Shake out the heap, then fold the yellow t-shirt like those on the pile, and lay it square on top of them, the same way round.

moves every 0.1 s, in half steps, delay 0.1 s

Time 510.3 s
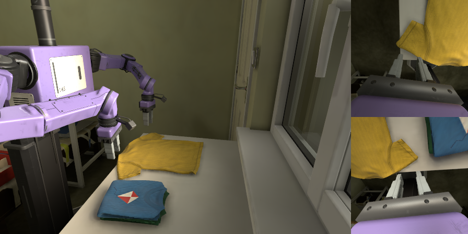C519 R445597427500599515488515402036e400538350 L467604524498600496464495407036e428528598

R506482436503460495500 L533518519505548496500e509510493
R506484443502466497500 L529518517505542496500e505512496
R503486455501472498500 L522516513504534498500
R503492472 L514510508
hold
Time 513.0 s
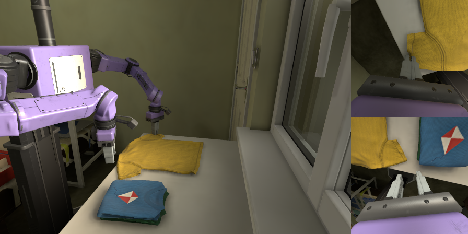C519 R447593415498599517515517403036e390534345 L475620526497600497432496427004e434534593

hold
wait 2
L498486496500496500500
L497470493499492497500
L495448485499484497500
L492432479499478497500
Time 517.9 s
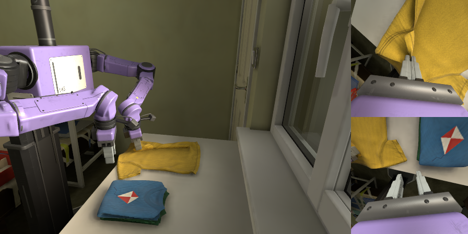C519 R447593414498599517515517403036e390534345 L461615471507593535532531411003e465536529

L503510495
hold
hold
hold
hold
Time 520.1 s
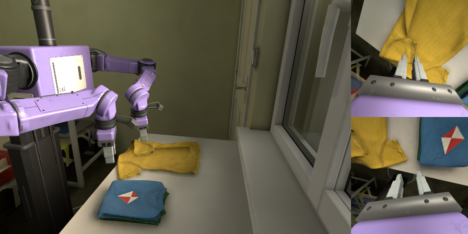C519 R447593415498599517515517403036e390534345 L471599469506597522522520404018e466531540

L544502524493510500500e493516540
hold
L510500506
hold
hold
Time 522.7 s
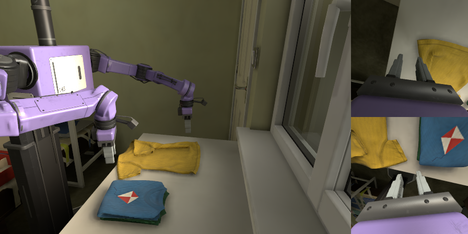C519 R447593415497599517515517403036e390534345 L520605504507600499494499400036e458539564

L490500501 B503500500
L486500503 B506500500
L482500503 B509500500
L476500505 B511500500
L471500506 B512500500
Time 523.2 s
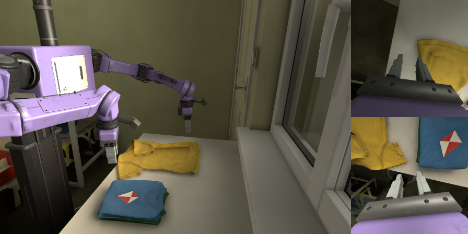C519 R450593414498599517515517403036e393534344 L521605504507600499494499400036e460539565

L465500507 B513500500
L463500508e484502527 B515500500
L462500510e483502529 B516500500
L460502509e484500527 B516500500
L460502509e484498527 B515500500
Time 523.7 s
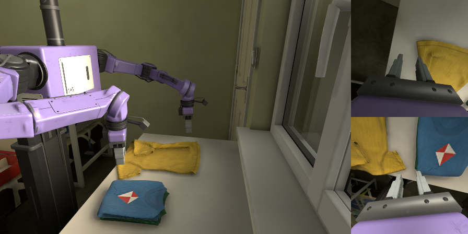C519 R458593412497599517515517403036e401534343 L521605504507600498494499400036e465538569

L460500509e486496524 B515500500
L460500509e483500525 B514500500
L465500507 B512500500
L470500508 B510500500
L474498505 B509500500
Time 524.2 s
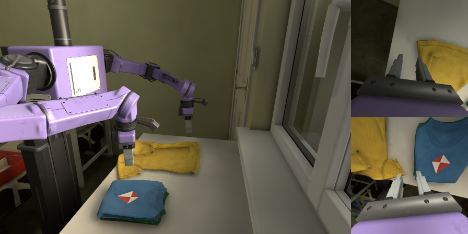C519 R465593411497599517515517403036e408534341 L521605504507600499494499400036e469538572

L478500506 B507500500
L486500503 B504500500
L492500502
hold
hold
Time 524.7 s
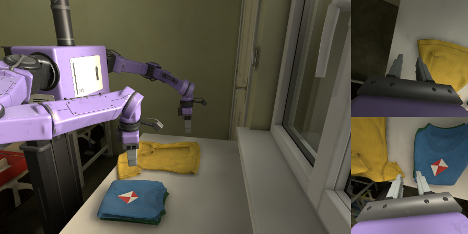C519 R467593410497599517515517403036e410534341 L520605504507600499494499400036e469538573

hold
hold
L506506494499494502494
L514512488498486503500
L521522480499476506500
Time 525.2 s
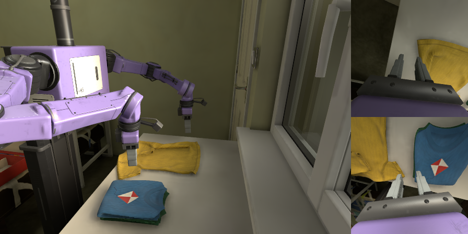C519 R466593410498599517515517403036e410534341 L520606503506600498496499400030e470538572

L528530473498468508500
L529536471498462508500
L526542471498460508500
L521544477498462508500
L515546479496468507500e512524465
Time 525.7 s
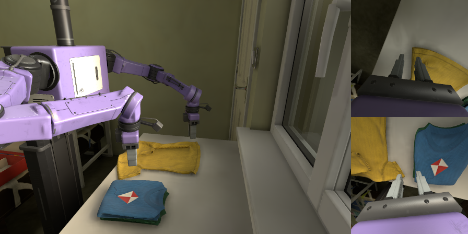C519 R467593410498599517515517403036e410534341 L526613498501600498521498402030e475541564

L509542485498478503500e504528474
L506536490e501522482
L502522492
hold
hold
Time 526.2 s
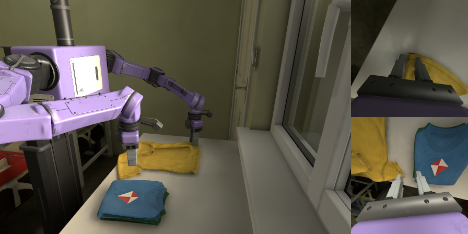C519 R467593410497599517515517403036e410534341 L527620496499600497530497405030e475544560

hold
L500500500
hold
L500500500500500500470
L501500498
L502500497
L503500495
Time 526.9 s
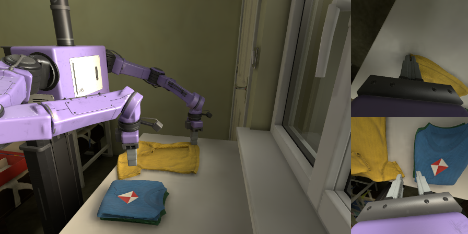C519 R467593410498599517515517403036e410534341 L527620496499600497530497405003e476544560

L501500494
hold
L500500496
hold
hold
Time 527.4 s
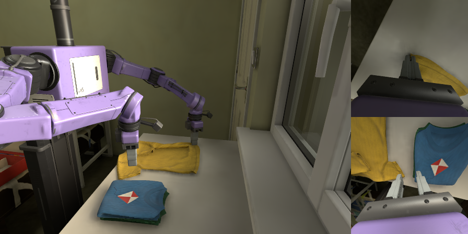C519 R467593410498599517515517403036e410534341 L527620495499600497530497405003e476544559

hold
L503492499502504501500
L508484498504510500500
L513472494508516498500
L514464488513522498500
L516462481518526497500
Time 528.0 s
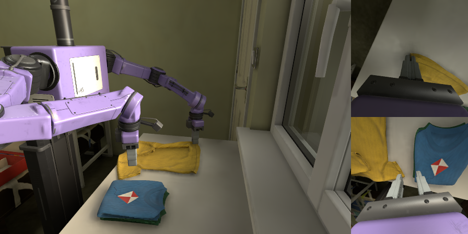C519 R467593410497599517515517403036e410534341 L529616494500600500523501403003e478543557

L514464476523528497500
L512468468525528497500
L510470464527528498500e521492433
L506478459527528498500e519494430
L504486458529528499500
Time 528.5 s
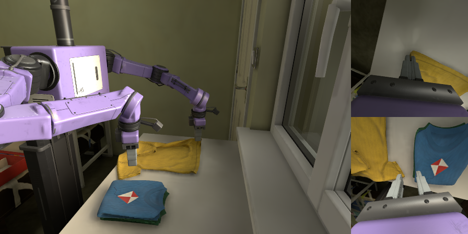C519 R467593410498599517515517403036e410534341 L531610488503599517504517401003e482540546

L501496459531524500500
L500504458531522500500
L497514459533520499500
L494518459533518499500
L493522461533516499500
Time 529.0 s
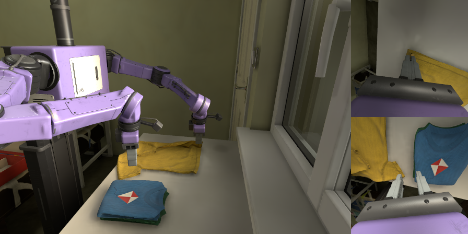C519 R467593410497599517515517403036e410534341 L531611480507593537490537408003e484539528

L494526466532514498500
L495524474529512499500
L495520481523508497500
L497514489514506499500
hold
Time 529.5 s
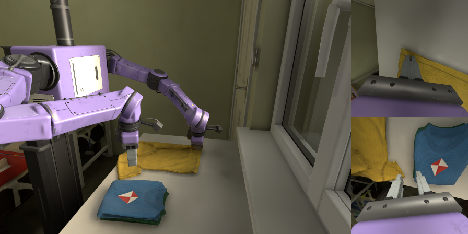C519 R467593410498599517515517403036e410534341 L530616474511584552484554417003e481542512

hold
hold
L498500499
hold
hold
L499502495503500499500
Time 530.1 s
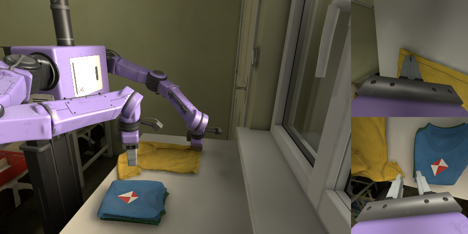C519 R467593410497599517515517403036e410534341 L530616474511584553483554418003e480543511

L496504491
L496504491504500498500
L497502493
hold
hold
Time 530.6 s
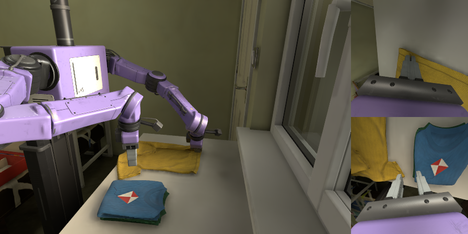C519 R467593410497599517515517403036e410534341 L530617473512583555483556419003e480543509

hold
L500500500500500500513
hold
hold
hold
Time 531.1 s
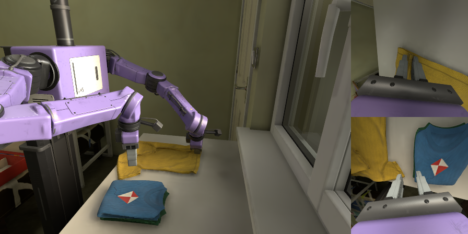C519 R467593410497599517515517403036e410534341 L530617473512583555483556419016e480543508

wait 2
R499500502 L498498499499500502500
R490504508498496499500 L497486489495500501500e503498507
R483510518496492500500 L495472476489500503500e506492510
R471518529494488499500 L489456456477500503500e513482522
R465526540492484498500 L483446439465500505500e517476531
R463532543489482498500 L478448424457500505500e514476534
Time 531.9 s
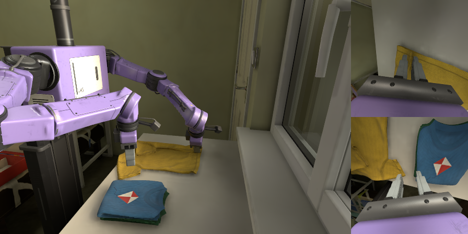C519 R463596414497599514520514403036e411535342 L528611467510588546482547414016e481541511

R463538543488482497500 L474456415453500505500e511484528
R467540539489482498500 L474474407456500504500e504494509
R472540535492484498500 L472488406460502504500e499506495
R481528524 L479498429
R490516513497494498500 L488500458
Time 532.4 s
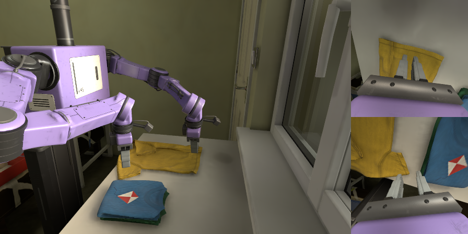C519 R457603422497600507531508405036e417540345 L523606450508598520481521404016e482540513

L496500484493500500500
L499500495
hold
hold
R493514508498496499500 L489506461490500501515
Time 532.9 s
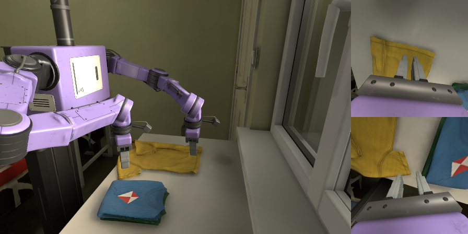C519 R456604422498600506532506406036e417541345 L523606448508598517481518404016e482540513

R487526513497492498500 L480512425480500502500
R486534515496490500500 L474518407475502503500
R490530513496490500500 L477520418477502503500e482518464
L483516446
R497508505498496499500 L491508472
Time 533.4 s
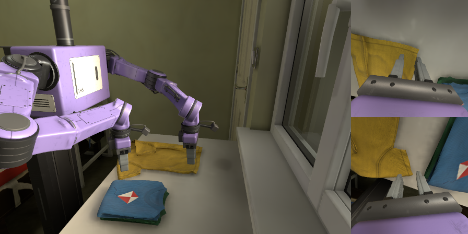C519 R454609424498600503537504407036e420544347 L519609434506600504480505402031e479542506

R498502503 L497502489496500500500
hold
hold
R500500500
R500502500 L500502500
R500514500 L501514498501500503500
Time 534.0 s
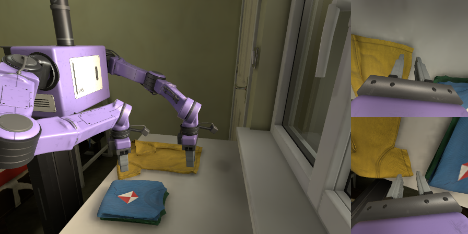C519 R454609425498600503538504408036e420544347 L519609432506600502480504402031e479542506

R500528500 L503526495
R500540500 L506538494501500505500
R500544500e494524506 L506542494501500505500
R501544498e493524508 L505544496
R500542500 L503540499
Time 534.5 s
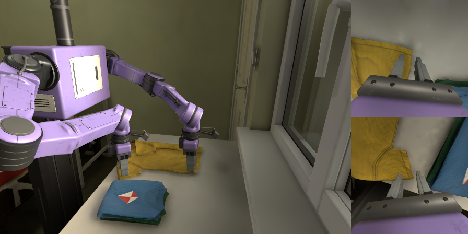C519 R454615425498600503538504408036e419547348 L519615431503600503480504402031e476544500

R500530500 L500530500
L502516501
hold
R500502500
hold
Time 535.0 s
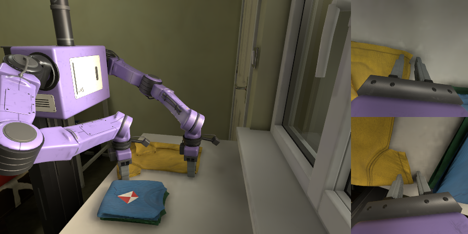C519 R454620425498600503538504408036e419549349 L520620431503600503480504402031e474545498

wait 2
R499500502500500500464 L499500502500500500470
R498500503 L500500504
R499500506 L501500505
R499502506 L501500505
R499502506 L501500505
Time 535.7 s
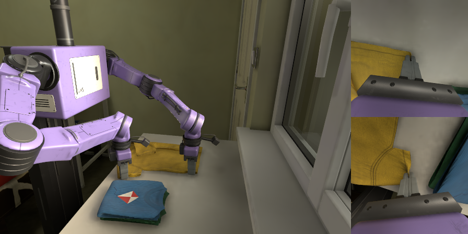C519 R454620425499600503538504408003e419549349 L520620432503600503480504402002e475546499

L501502505
hold
hold
hold
R498486503500504500500 L499496502499500502500
